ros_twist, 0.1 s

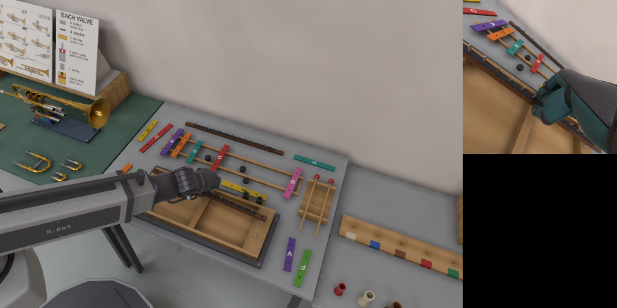R 622 -94 73, 0 0 -100, 96 29 0, 11, tips 15 35 121, 23 61 122, 6 60 123, -8 29 64, -17 31 56. Base. Camera 228 -579 1000, 48 44 -76, 68 -73 1

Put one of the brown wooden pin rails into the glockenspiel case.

twist: {linear: {x: -0.003, y: 0.002, z: -0.014}, angular: {x: 0.00, y: 0.00, z: 0.00}}
gripper: {position: 0.000}
thumb: {thumb_x: 0.000, thumb_y: 0.000, thumb_z: 0.000}
index: {index_x: 0.000, index_y: 0.000, index_z: 0.000}
middle: {middle_x: 0.000, middle_y: 0.000, middle_z: 0.000}
ring: {ring_x: 0.000, ring_y: 0.000, ring_z: 0.000}
little: {little_x: 0.000, little_y: 0.000, little_z: 0.000}
cmd_vel: {linear: {x: 0.000, y: 0.000}, angular: {z: 0.00}}
